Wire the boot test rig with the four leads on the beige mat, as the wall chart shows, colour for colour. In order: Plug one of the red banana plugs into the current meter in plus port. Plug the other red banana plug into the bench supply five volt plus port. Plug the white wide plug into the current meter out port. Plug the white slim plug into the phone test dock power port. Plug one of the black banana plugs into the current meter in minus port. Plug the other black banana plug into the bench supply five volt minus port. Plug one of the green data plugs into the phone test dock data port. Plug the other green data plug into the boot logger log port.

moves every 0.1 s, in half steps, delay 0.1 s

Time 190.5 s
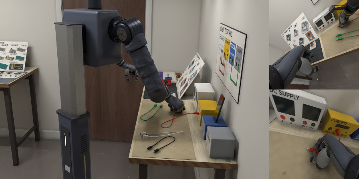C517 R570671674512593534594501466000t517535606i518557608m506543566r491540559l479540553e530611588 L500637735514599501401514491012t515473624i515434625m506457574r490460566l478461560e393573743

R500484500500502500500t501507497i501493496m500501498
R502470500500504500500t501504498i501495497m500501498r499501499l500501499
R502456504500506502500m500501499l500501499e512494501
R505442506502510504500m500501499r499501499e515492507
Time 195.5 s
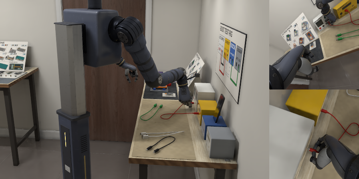C517 R594663689542578546486556418000t518535606i519556607m506545562r490543556l478541551e528604627 L500637735514599501401514491012t515473624i515434625m506457574r490460566l478461560e393572743

R514500497
R514500497
R516500496
R518500498
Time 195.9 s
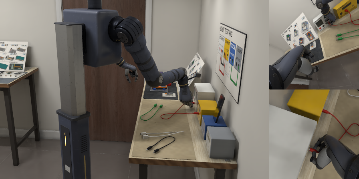C517 R595663689542578546486556418000t517536606i519556607m506545562r490543556l478541551e528604628 L500637735514599501401514491012t515473624i515434625m506457574r490460566l478461560e393572743

R522500498
R522500496
R518500496
hold
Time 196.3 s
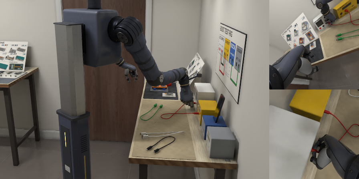C517 R597663689542578546486556418000t517536605i519556607m506545562r490543556l478541551e530603628 L500637735514599501401514491012t515473624i515434625m506457574r490460566l478461560e393572743

hold
R510500499
R504500500
R498500498
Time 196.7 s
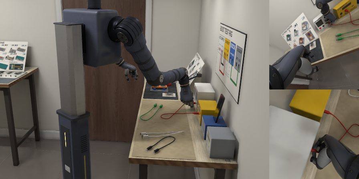C517 R597663689542578546486556418000t517536605i519556607m506545562r490543556l478541551e530603628 L500637735514599501401514491012t515473624i515434625m506457574r490460566l478461560e393573743

R494500499
hold
Rt503515492i503486491
Rt502512494i502488493
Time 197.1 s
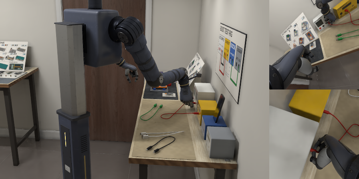C517 R597663689542578546486556418000t518535606i519556608m506545562r490543556l478541551e529604628 L500637735514599501401514491012t515473624i515434625m506457574r490460566l478461560e393572743

Rt503514492i503487492
Rt502512494i502489494
R498502500t501504498i501496498
Rt500499500i500501500
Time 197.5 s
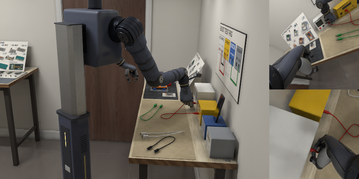C517 R596663689542578546486556418000t518535606i519556608m506545562r490543556l478541551e529603628 L500637735514599501401514491012t515473624i515434625m506457574r490460566l478461560e393572743

Rt500498500i500502500
Rt500496502i500503500
Rt500495501i500504499
Rt499495502i499506500m500499505r500498504l500499504
Rt499499499i499504500m500498507r500499503l500499503
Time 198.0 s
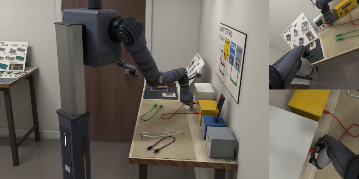C517 R596663689542578546486556418006t518531607i519559608m506545562r490543556l478541551e529604628 L500637735514599501401514491012t515473624i515434625m506457574r490460566l478461560e393573743

Rm500499508r500498507l501498506
Rm500500506r500499504l500500503
R502498500t500501499m500500505r500500504l500500503
Rm500500502r500500502l500500502
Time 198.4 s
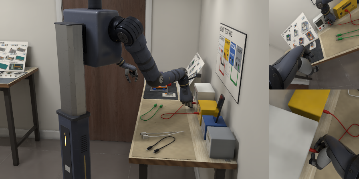C517 R596663689542578546486556418009t518529607i518563608m507544571r490541562l478540556e529603628 L500637735514599501401514491012t515473624i515434625m506457574r490460566l478461560e393573743

R502496500m500500502r500500502
R500488498r500500502e505500493
R496478498r500500502l501500501e503504490
R488468497r500499501
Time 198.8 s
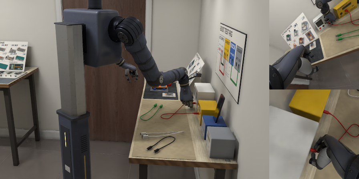C517 R596662689542578546486556418008t518530606i518564608m507543574r490541565l478540558e529603627 L500637735514599501401514491012t515473624i515434625m506457574r490460566l478461560e393572743

R480456500r500499501
R472454503l500499501
R468458505
R474470505
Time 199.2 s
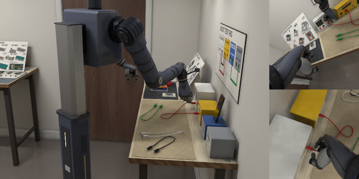C517 R591652689542578546486556418008t518530606i518564608m507543574r490540566l479539559e526606625 L500637735514599501401514491012t515473624i515434625m506457574r490460566l478461560e393573743

R484484504
hold
hold
hold
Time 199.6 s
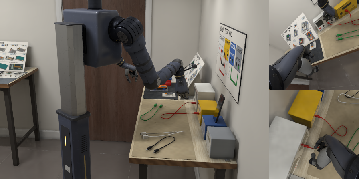C517 R589649689542578546486556418008t518530606i518564608m507543574r490540566l479539560e525606626 L500637735514599501401514491012t515473624i515434625m506457574r490460566l478461560e393573743

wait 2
Rt500497504i499504506
Rt500486514i497517515
Rt501471518i496532516
Rt501464513i499535509
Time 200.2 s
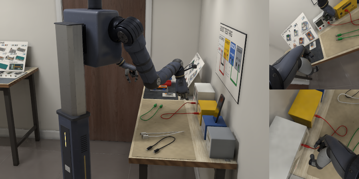C517 R589649689542578546486556418022t518522616i515575619m507544574r490540566l479539560e525606626 L500637735514599501401514491012t515473624i515434625m506457574r490460566l478461560e393573743

Rt498473504
Rt497486499i502510499
Rt497494498
Ri500501500
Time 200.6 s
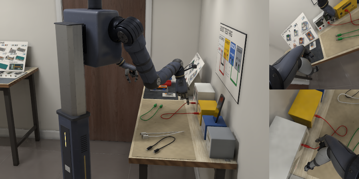C517 R589649689542578546486556418069t516490624i515604624m507544574r490540566l479539560e525606626 L500637735514599501401514491012t515473624i515434625m506457574r490460566l478461560e393573743

R498500498500498500500t499505501i499496501
R483498496496490500500t500514501i500488501
R463496490492482501500t500516501i500487501
R436492482486468501500t500512500i500488500
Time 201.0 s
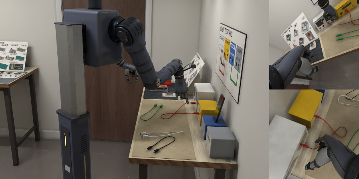C517 R586649689540579547490554417057t515498625i515595626m507544574r490540566l479539560e524607625 L500637735514599501401514491012t515473624i515434625m506457574r490460566l478461560e393573743

R415492476482456500500t500511500i500489500e475528450
R403492472480450498500t500513500i500488500e474526442
R396492470478448496500t500513500i500488500e474524440
R393492473477446494500t500511500i500488500e476520442
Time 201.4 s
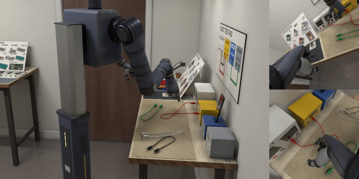C517 R567647683525585546518543411034t515513625i515581626m507544574r490540566l479539560e519612615 L500637735514599501401514491012t515473624i515434625m506457574r490460566l478461560e393572743

R391494473477444492500t500509500i500488500e482518444
R391494473479444490500t500508500i500488500e484512445
R391492473481444488500t500509500i500494500e487510447
R391492471482446486500t500504500i500495500e479508450
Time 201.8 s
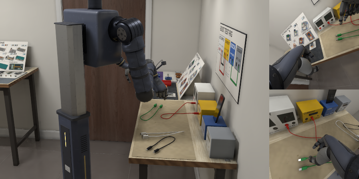C517 R544646677513591540556526421016t515524625i515566626m507544574r490540566l479539560e515616603 L500637735514599501401514491012t515473624i515434625m506457574r490460566l478461560e393573743

R391494471484446484500t500504500e469510453
R391494473488446483500t500503499i500495499e471506455
R393494475490446481500t500509497i501490497m500500498r500500498l500501498e482504458
R405496475492452483500t500501500i500501500m499500500r500501500l500501500e484502463
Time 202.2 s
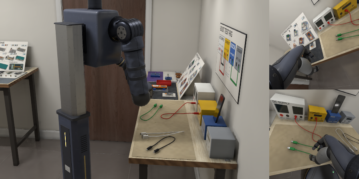C517 R520644671510593535585510448008t515530624i515562625m507544574r490540566l479539560e509618593 L500637735514599501401514491012t515473624i515434625m506457574r490460566l478461560e393573743

R424496480495462486500r499500500e470502467
R450496487497476492500m500500501r500500501e469502473
R475498494500488496500e476500484
R492500499
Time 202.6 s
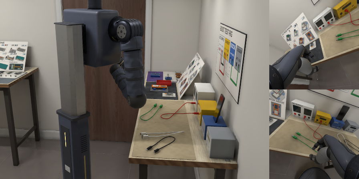C517 R506643667510593534596501471008t515530624i516563625m506544574r490540566l478540560e504618586 L500637735514599501401514491012t515473624i515434625m506457574r490460566l478461560e393573743

R498502500500498500500
hold
hold
hold
B500500495
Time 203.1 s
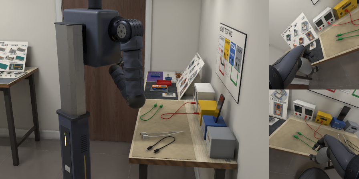C517 R505644667510593534596500472009t515530624i516563625m506544574r490540566l478540560e503618585 L500637735514599501401514491012t515473624i515434625m506457574r490460566l478461560e393573743

B500500488
B500500478
B500500469
R502500498 L502500498 B500500460
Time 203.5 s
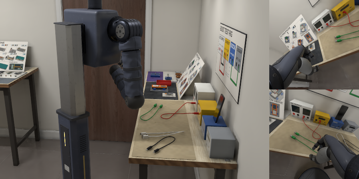C517 R507644664511593534595500468009t515530624i516563625m506544574r490540566l478540560e502618583 L505637732514599500401514495012t515473624i515434625m506457574r490460566l478461560e397573745

B500500452
L502500498 B500500445
B500500439
R502500498500502500500 B500500433
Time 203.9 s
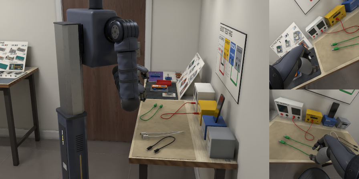C517 R513644654516593532589500454009t515530624i516563625m506544574r490540566l478540560e496618575 L521637722514599498401514510012t515473624i515434625m506457574r490460566l478461560e414573750

B500500428
L502498498 B500500423
B500500420
B500500418
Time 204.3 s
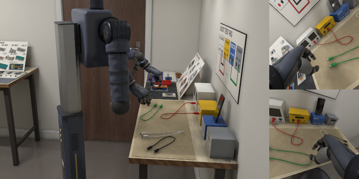C517 R519644638523593527576500435009t515530624i516563626m506544574r490540566l478540560e485618565 L542637702513599495406514531012t515473624i515434625m506457574r490460566l478461560e442573753

L500500500 B500500417
B500500416
B500500417
B500500419
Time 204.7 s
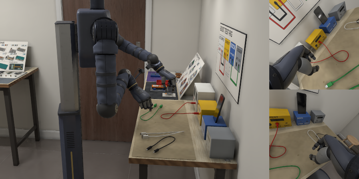C517 R521644619529593521558500418009t515530624i516563626m506544574r490540566l478540560e470618556 L559637675511599492416514553012t515473624i515434625m506457574r490460566l478461560e475573749

B500500422
B500500425
B500500430
B500500436
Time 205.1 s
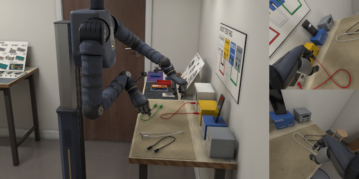C517 R518644601533593514538500407009t515530624i516563626m506544574r490540566l478540560e455618551 L568637647509599490431514571012t515473624i515434625m506457574r490460566l478461560e504573738

B500500443
B500500450
R500498502 L498500502 B500500457
B500500465
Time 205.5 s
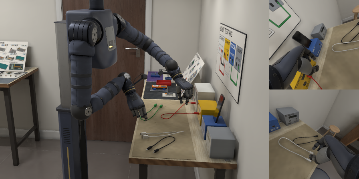C517 R514644589535593508522500402009t515530624i516563626m506544574r490540566l478540560e442618550 L571637626508599489443514581012t515473624i515434625m506457574r490460566l478461560e524573725

R500500502 L500500502 B500500474
B500500484
R500500502500498500500 L500500504 B500500493
hold
